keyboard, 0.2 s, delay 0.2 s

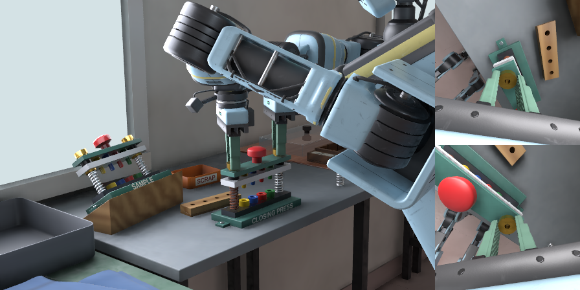R 133 385 1575, 0 100 -1, -16 1 99, 27. L 26 385 1461, 2 100 1, -17 0 98, 27. Base. Camera 518, 0 23 97, 100 2 0

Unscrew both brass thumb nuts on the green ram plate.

R> e8 z11 L> e8 z11
